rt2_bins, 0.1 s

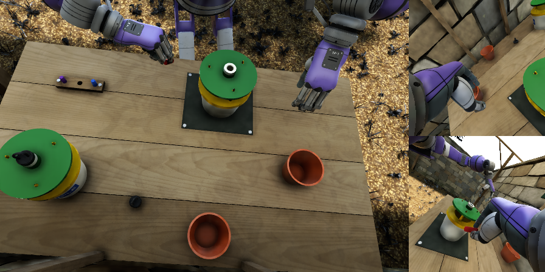R 346 -221 202, 20 42 -89, 36 81 46, 3, tips 15 33 124, 16 57 125, 7 45 66, -10 41 59. L 519 89 241, 0 0 -100, -90 44 0, 44, tips 15 -17 124, 21 -76 125, 4 -76 125, -12 -77 122. Base. Camera 781 -251 751, -34 15 -93, 19 98 9

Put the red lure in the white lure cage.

0 130 136 131 124 118 136 255 128 128 128 128 128 128 128 128 128 128 128 128 128 128 128 128 128 128 138 128 128 128 128 128 128 128 128 128 128 128 128 128 128 128
